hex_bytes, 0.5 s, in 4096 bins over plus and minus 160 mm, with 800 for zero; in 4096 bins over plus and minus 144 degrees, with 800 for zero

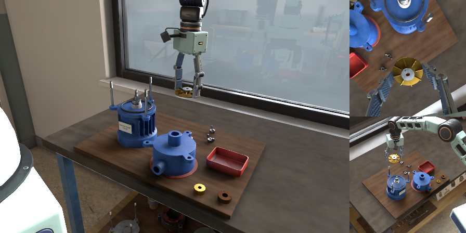R 50 259 776, 0 100 1, -61 -1 79, 79. Base. Camera 423, 2 42 91, 100 -4 0

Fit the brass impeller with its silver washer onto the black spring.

D0A91E465802800746809800800800
